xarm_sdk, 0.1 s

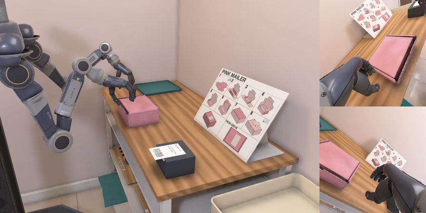R 464 -113 1023, 27 -1 -96, 96 0 27, 41, tips 15 19 124, 21 75 126, 4 75 125, -13 76 122, -28 78 109. L 537 209 979, -8 -10 -99, -85 52 2, 34, tips 15 -22 125, 21 -70 126, 4 -70 125, -12 -71 122, -28 -73 109. Base. Camera 241 -1146 1419, 33 87 -38, 94 -35 0
right.set_servo_cartesian([464.3, -112.8, 1022.9, 164.5, 0.3, 90.0])
right.set_gripper_position(364)
right.move_thumb(15.0, 18.6, 124.4)
right.move_index(21.0, 74.5, 125.7)
right.move_middle(4.2, 74.9, 125.4)
right.move_ring(-12.6, 76.2, 121.6)
right.move_little(-27.5, 77.7, 109.3)
left.set_servo_cartesian([537.4, 209.1, 978.7, 179.1, -7.3, -121.3])
left.set_gripper_position(298)
left.move_thumb(15.1, -21.6, 124.6)
left.move_index(20.5, -70.4, 125.6)
left.move_middle(4.2, -70.1, 125.4)
left.move_ring(-12.0, -70.6, 121.9)
left.move_little(-27.7, -73.4, 109.3)
base.move(0.0, 0.0, 0.0)

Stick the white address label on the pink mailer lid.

right.set_servo_cartesian([457.8, -164.7, 1025.1, 159.3, 0.4, 89.5])
right.set_gripper_position(368)
right.move_thumb(15.0, 18.0, 124.3)
right.move_index(21.0, 74.5, 125.6)
right.move_middle(4.2, 74.9, 125.3)
right.move_ring(-12.6, 76.0, 121.5)
right.move_little(-27.5, 77.2, 109.3)
left.set_servo_cartesian([534.1, 210.5, 982.9, 177.4, -3.1, -128.9])
left.set_gripper_position(171)
left.move_thumb(15.6, -29.4, 122.6)
left.move_index(21.0, -66.3, 124.5)
left.move_middle(4.2, -67.9, 124.5)
left.move_ring(-12.1, -70.1, 121.9)
left.move_little(-27.7, -72.4, 109.2)
